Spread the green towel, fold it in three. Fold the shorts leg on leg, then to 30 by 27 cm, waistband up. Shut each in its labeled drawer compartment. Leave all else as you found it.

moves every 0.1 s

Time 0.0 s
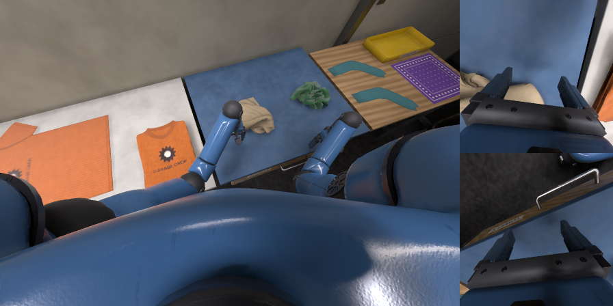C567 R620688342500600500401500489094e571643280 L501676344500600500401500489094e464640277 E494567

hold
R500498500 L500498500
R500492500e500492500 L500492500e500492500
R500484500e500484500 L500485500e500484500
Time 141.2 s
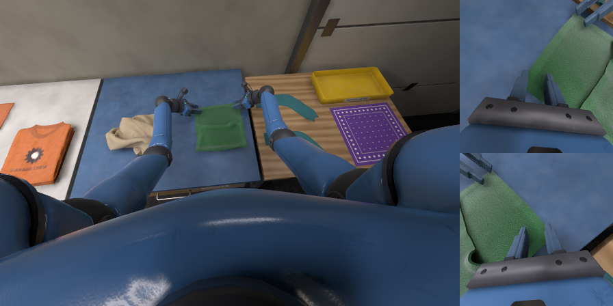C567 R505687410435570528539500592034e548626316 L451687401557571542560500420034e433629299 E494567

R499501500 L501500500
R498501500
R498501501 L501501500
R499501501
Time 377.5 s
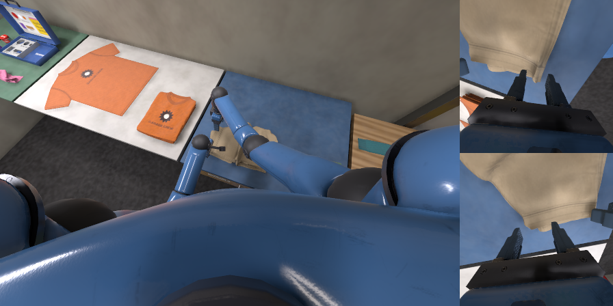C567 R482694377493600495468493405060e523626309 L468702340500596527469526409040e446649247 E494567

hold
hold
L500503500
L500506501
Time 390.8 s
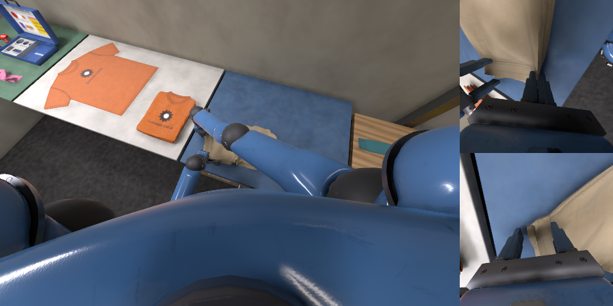C567 R464709368508600505599493490057e504611312 L464709332506588547472547416007e440648227 E494567

Re507518492
Re505515494
Re504512495
hold
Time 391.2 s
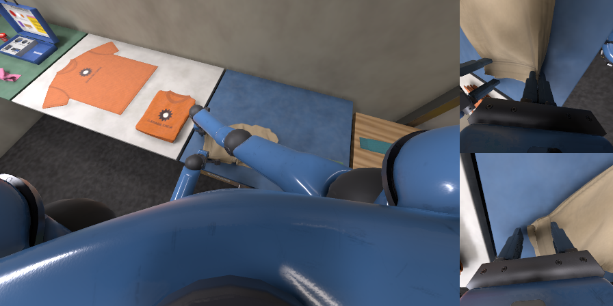C567 R464707368508600505599493490057e506616309 L464706332506588547472547416007e440648227 E494567

Re503511496 Le500505500
hold
Re503512496 Le500506499
Re503512496
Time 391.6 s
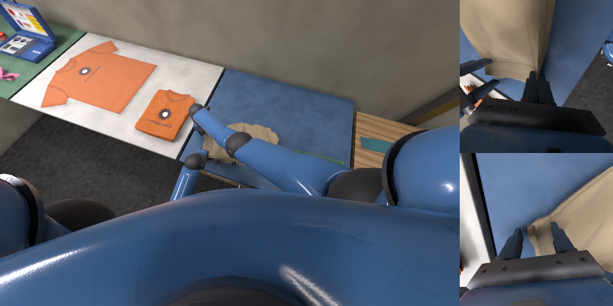C567 R464704368508600505599493490057e507617308 L464704332506588547472547416007e440647227 E494567

hold
Re502509497 Le500505500
hold
Re502509497 Le500506500
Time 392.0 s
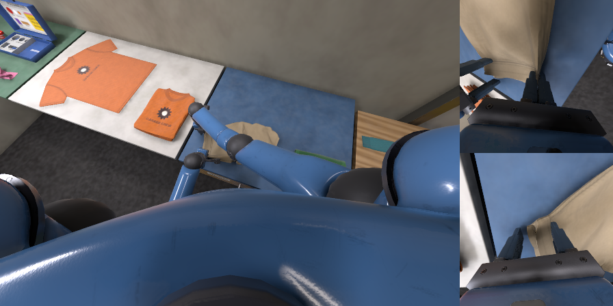C567 R464702368508600505599493490057e508620306 L464701332506588547472547416007e440648227 E494567

hold
Re502508498 Le500505500
hold
hold
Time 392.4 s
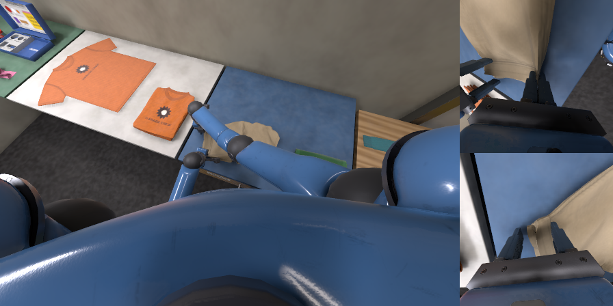C567 R464700368508600505599493490057e509621306 L464700332506588547472547416007e440648227 E494567

Re501504499 Le500503500
hold
hold
hold
R500500500
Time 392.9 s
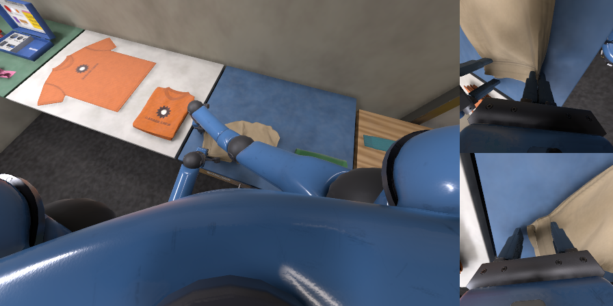C567 R464700368508600505599493490057e509621306 L464699332506588547472547416007e440648227 E494567

hold
hold
R500501500
hold
R500501500
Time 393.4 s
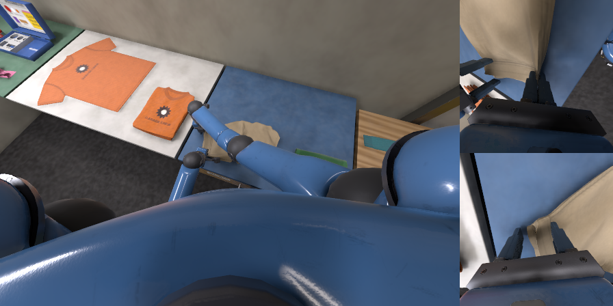C567 R464700368508600505599493490057e509621306 L464699332506588547472547416007e440648227 E494567

R500502499
hold
R501501500
R501501500
